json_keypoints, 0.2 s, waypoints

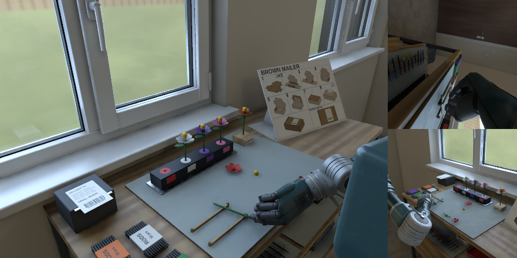R 375 4 842, 74 45 -50, -52 86 0, 5, tips 15 32 124, 16 61 125, 6 44 74, -10 40 66, -21 39 60. Base. Camera -43 375 1329, 82 -40 -42, -45 -89 -3
{"arm": {"points": [286.4, -49.7, 902.1, 381.9, -7.0, 842.1, 368.9, 14.7, 842.0], "thumb": [15.1, 32.0, 124.5], "index": [15.7, 60.8, 125.3], "middle": [6.3, 43.7, 74.2], "ring": [-9.7, 40.3, 65.8], "little": [-21.3, 39.0, 59.8]}, "base": [0.0, 0.0, 0.000]}

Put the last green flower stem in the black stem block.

{"arm": {"points": [287.1, -50.2, 886.9, 382.7, -7.7, 826.8, 369.5, 14.2, 826.7], "thumb": [14.7, 31.8, 124.3], "index": [15.5, 61.4, 125.4], "middle": [6.3, 43.6, 74.8], "ring": [-9.7, 40.2, 66.2], "little": [-21.1, 39.1, 60.0]}}
